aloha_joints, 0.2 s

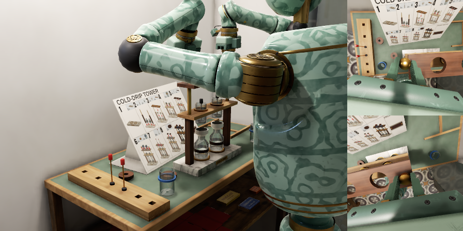R joints 116 51 -85 106 154 -132 107, 454 -247 359, 1 0 -100, -1 -100 0, 27. L joints 106 20 -70 106 130 -129 115, 473 37 376, 33 -10 -94, -27 -96 1, 27. Torso joints 301. Base. Camera -297 960 564, 63 -73 -27, -76 -65 -2
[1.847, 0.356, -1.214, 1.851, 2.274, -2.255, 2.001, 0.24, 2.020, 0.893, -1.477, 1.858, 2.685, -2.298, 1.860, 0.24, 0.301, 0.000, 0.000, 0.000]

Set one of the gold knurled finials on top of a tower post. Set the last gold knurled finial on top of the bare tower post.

[1.884, 0.256, -1.226, 1.787, 2.289, -2.267, 2.060, 0.00, 2.009, 0.894, -1.474, 1.860, 2.674, -2.292, 1.855, 0.15, 0.300, 0.000, 0.000, 0.000]
